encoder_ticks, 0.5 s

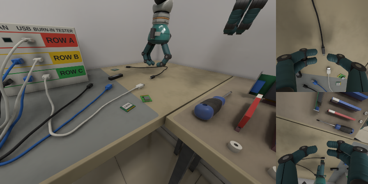R joints 101 81 -55 115 103 -95 -84, 459 -234 160, 3 6 -100, -81 58 1, 22, tips 0 -20 130, 12 19 131, -12 19 131. L joints 119 10 -80 35 95 -91 91, 593 -72 51, -4 6 -100, -75 -66 -1, 22, tips 0 20 130, 12 -19 131, -12 -19 131. Torso joints 392. Base. Head 0 29. Camera 188 0 144, 88 0 -48, 0 -100 0
3195,2970,1419,3359,3218,963,1091,22,0,-20,130,12,19,131,-12,19,131,3402,2164,1135,2448,3125,1010,3089,22,0,20,130,12,-19,131,-12,-19,131,392,0,0,2048,2047,2374

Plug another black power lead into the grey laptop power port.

3195,2970,1419,3360,3219,963,1091,21,0,-20,130,12,19,131,-12,19,131,3365,2160,1128,2472,3100,1046,3109,22,0,21,130,12,-19,131,-12,-19,131,392,0,0,2048,2047,2374
